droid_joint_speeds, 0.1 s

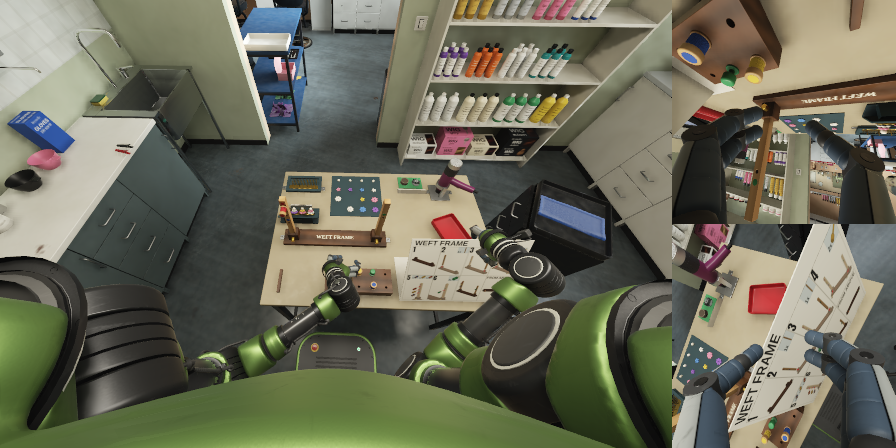R joints 46 -11 136 44 -82 108, 418 -439 322, 42 -27 -86, -83 -49 -25, 45, tips 0 -32 145, 12 31 147, -12 30 147. L joints -54 -14 108 -52 -82 -44, 416 -29 153, 58 -34 -74, 46 89 -5, 47, tips 0 33 146, 12 -31 146, -12 -31 146. Torso joints 825. Base. Camera 99 2 955, 51 2 -86, 4 -100 0

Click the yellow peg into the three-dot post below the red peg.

[0.00, 0.00, 0.00, 0.00, 0.00, 0.00, 0.64, 0.000, 0.000, 0.000, 0.000, 0.000, 0.000, 0.000, 0.000, 0.000, 0.08, 0.35, -0.34, 0.49, -0.20, -0.44, 0.62, 0.000, 0.000, 0.000, 0.000, 0.000, 0.000, 0.000, 0.000, 0.000, 0.000, 0.000, 0.000, 0.00]
